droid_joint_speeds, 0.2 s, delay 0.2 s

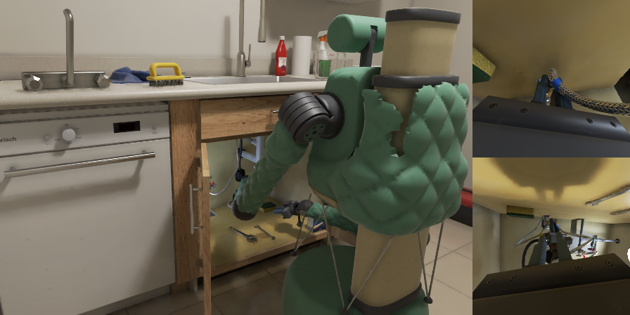R joints -14 10 -18 108 -14 -25 4, 639 -126 93, 91 18 -38, -29 92 -27, 20. L joints 35 3 -45 61 13 -60 14, 903 -61 34, 46 -10 -88, 42 90 12, 15. Torso joints 284. Base. Camera -741 991 906, 82 -50 -28, -52 -85 1

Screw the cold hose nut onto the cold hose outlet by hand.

[0.00, 0.00, 0.00, 0.00, 0.00, 0.00, 0.00, 0.82, 0.00, 0.00, 0.00, 0.00, 0.00, 0.00, 0.00, 0.92, 0.000, 0.000, 0.000, 0.00]
